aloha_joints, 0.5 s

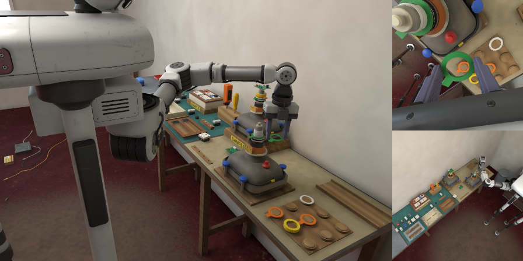R joints -54 102 84 96 77 94 74, 758 40 1032, -1 -1 -100, 89 -45 0, 49. Torso joints 662. Base. Camera 92 -627 1470, 41 80 -43, 89 -45 2
[-0.940, 1.780, 1.471, 1.679, 1.342, 1.646, 1.284, 0.45, 0.662, 0.000, 0.000, 0.000]

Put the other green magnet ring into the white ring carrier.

[-1.080, 1.811, 1.428, 1.605, 1.317, 1.704, 1.376, 0.35, 0.662, 0.000, 0.000, 0.000]
